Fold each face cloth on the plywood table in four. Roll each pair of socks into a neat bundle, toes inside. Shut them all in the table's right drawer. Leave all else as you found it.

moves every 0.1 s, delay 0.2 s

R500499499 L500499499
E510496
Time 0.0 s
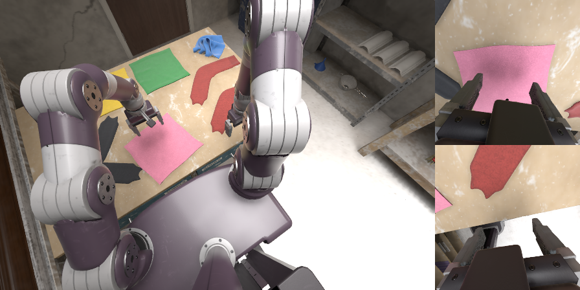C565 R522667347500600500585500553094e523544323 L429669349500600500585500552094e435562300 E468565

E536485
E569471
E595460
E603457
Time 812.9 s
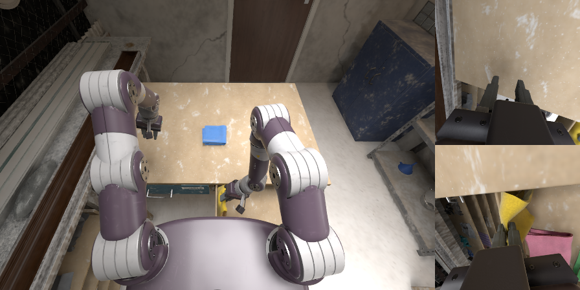C555 R505709321447585500585553500009e534591332 L425665380474596508596526500035e446562325 E500555

R518503500
R511500499
hold
hold
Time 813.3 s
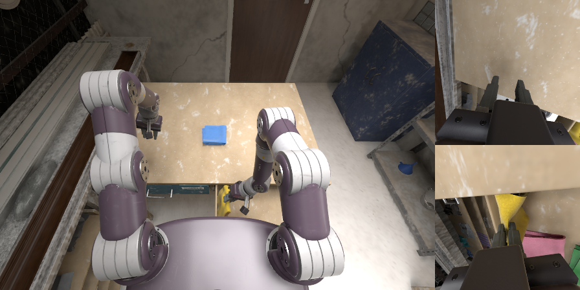C555 R511712321447585500585553500009e541595334 L425665380474596508596526500035e445562325 E500555

hold
hold
hold
hold
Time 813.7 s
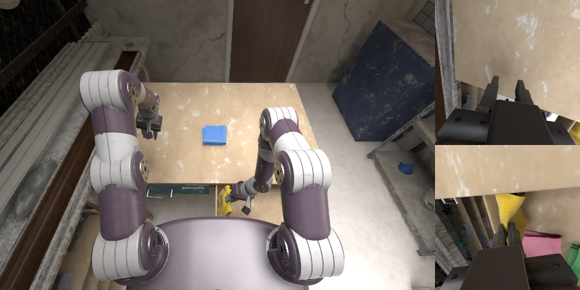C555 R512712321447585500585553500009e542595334 L425665380474596508596526500035e445562325 E500555

hold
R504501499
R508504499
R513506499
R516507500
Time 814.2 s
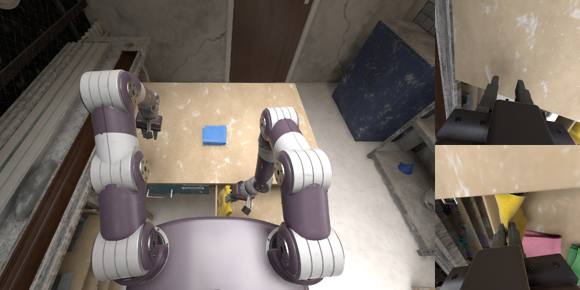C555 R513712321447585500585553500009e543595334 L425665380474596508596526500035e445562325 E500555

R515506500
R511504499
hold
R501500499
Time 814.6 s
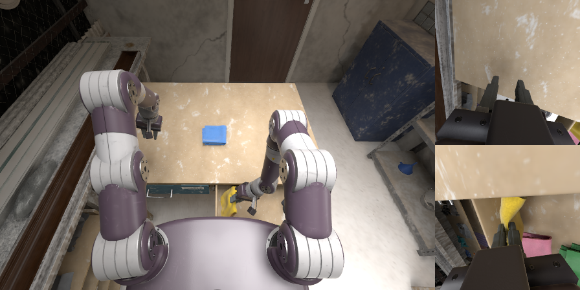C555 R518716321447585500585553500009e550598334 L425665380474596508596526500035e445562325 E500555

hold
hold
hold
hold
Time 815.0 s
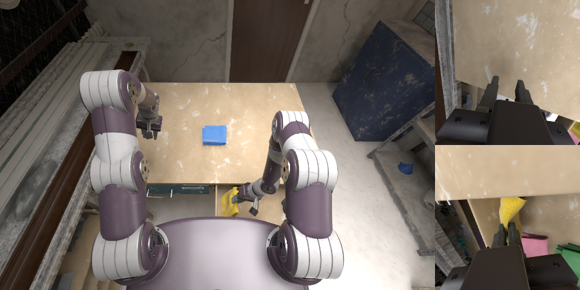C555 R520716321447585500585553500009e551599334 L425665380474596508596526500035e445562325 E500555

R504501499
R508505499
R512509499
R514511500500500499500
R515513500500500498500
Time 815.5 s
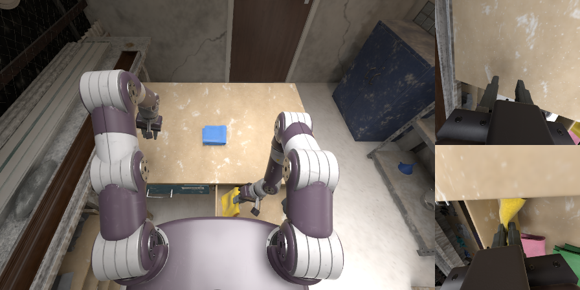C555 R522718321447585500585553500009e554600334 L425665380474596508596526500035e445562325 E500555

R514514499501500497500
R513516499501500496500
R511517499500499495500
R510518500500500494500
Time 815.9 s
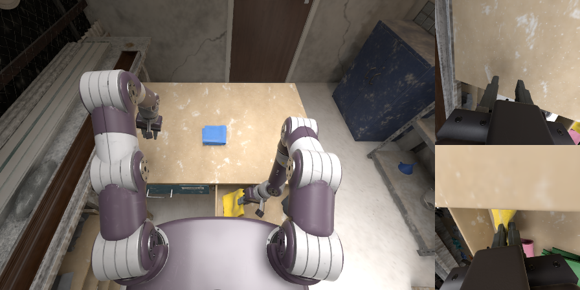C555 R528724321449586500586551500009e560605334 L425665380474596508596526500035e445562325 E500555

R508518499500500494500
R505515499500500494500
R503510499501500495500e494508502
R502505500
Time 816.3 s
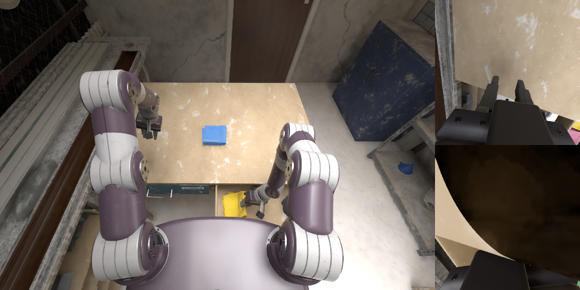C555 R532732321456590499590544500009e560611333 L425665380474596508596526500035e445562325 E500555

R501501499
hold
hold
R504501500500500497517
R507502500500500494500
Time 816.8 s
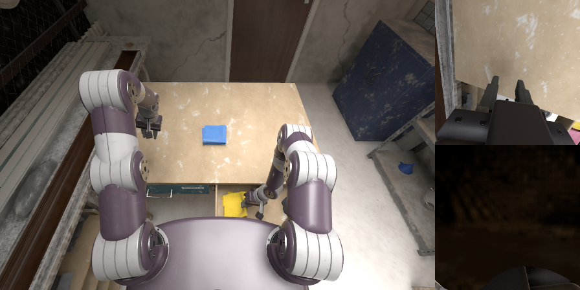C555 R533734321459591500591541500009e559613334 L425665380474596508596526500035e445561325 E500555

R505501499
hold
R501500499500500499500
hold
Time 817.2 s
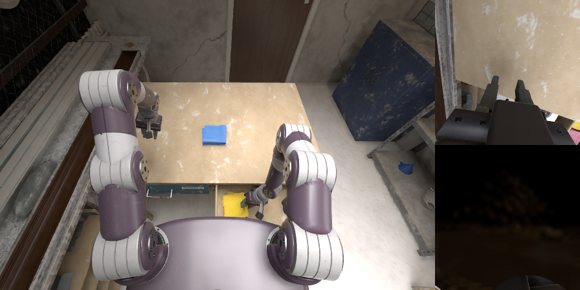C555 R535735321463593500593537500026e558612334 L425665380474596508596526500035e445561325 E500555

R500499499
hold
hold
R504500500500500497517
R507501500500500495500
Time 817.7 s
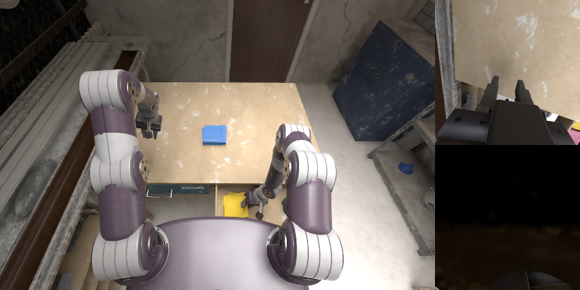C555 R535735321464593500593536500026e557612334 L425665380474596508596526500035e445561325 E500555

R505501499500500496500
hold
hold
hold
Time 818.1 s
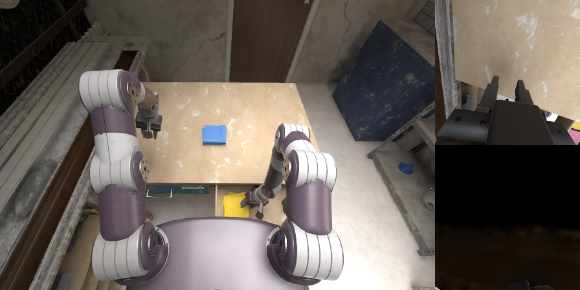C555 R537735321469595500595531500043e556612333 L425665380474596508596526500035e445561325 E500555

hold
R502494499
R504489499
R506484499
R506480498
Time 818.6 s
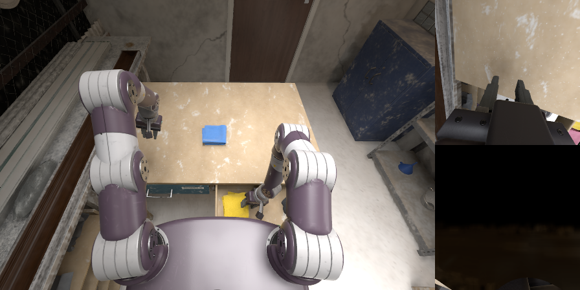C555 R537734321469595500595531500043e557611333 L425665380474596508596526500035e445561325 E500555

R505477498
R504477499
R503477499
R502477499
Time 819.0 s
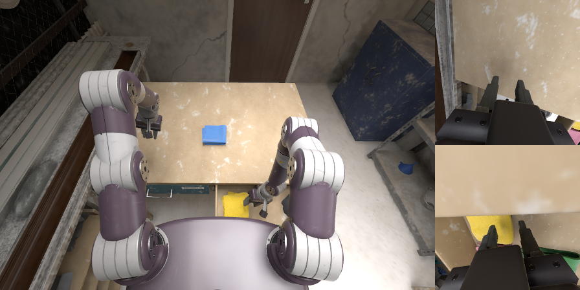C555 R540726321469595500595531500043e559602332 L425665380474596508596526500035e445561325 E500555

R501481499
R500487499
R500493499
hold
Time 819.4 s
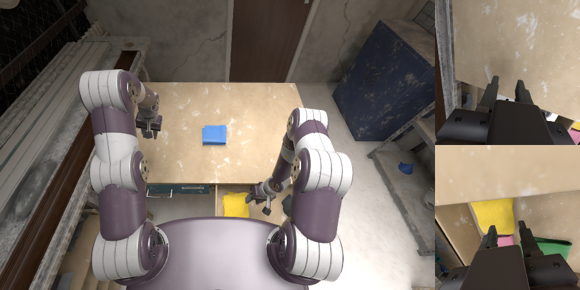C555 R541717321469595500595531500043e560593331 L425665380474596508596526500035e445561325 E500555

R500499499
hold
R500497499500500500507
R499488499
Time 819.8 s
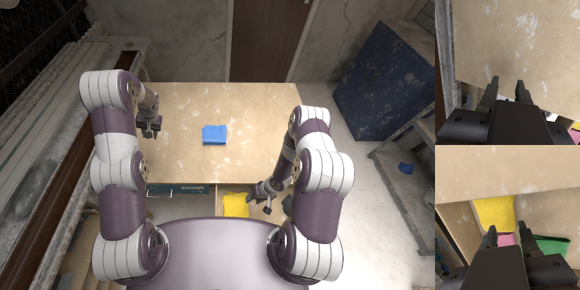C555 R541715321469595500595531500043e560591331 L425665380474596508596526500035e445561325 E500555

R499477500
R497466501e494466497 Le500501502
R495459502500500499500e490458494 Le500500501
R492461503e487460491 Le499501501
